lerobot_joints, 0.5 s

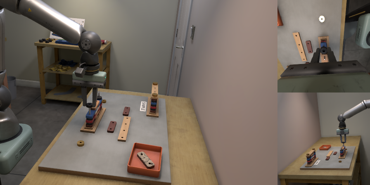R joints 59 1 -36 114 1 65 -94, 9 -386 130, 0 0 -100, 2 100 0, 25. Torso joints 404. Base. Camera -752 -579 501, 93 2 -38, 5 -99 8
{"j1.pos": 59.4, "j2.pos": 1.5, "j3.pos": -35.8, "j4.pos": 114.3, "j5.pos": 0.9, "j6.pos": 64.6, "j7.pos": -94.1, "grip.pos": 23, "t1.pos": 404.2, "forward.pos": 0.0, "left.pos": 0.0, "turn_left.pos": 0.0}

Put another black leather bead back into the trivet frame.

{"j1.pos": 59.9, "j2.pos": 4.0, "j3.pos": -36.1, "j4.pos": 117.8, "j5.pos": 2.7, "j6.pos": 59.0, "j7.pos": -95.9, "grip.pos": 20, "t1.pos": 404.2, "forward.pos": 0.1, "left.pos": 0.0, "turn_left.pos": 0.0}
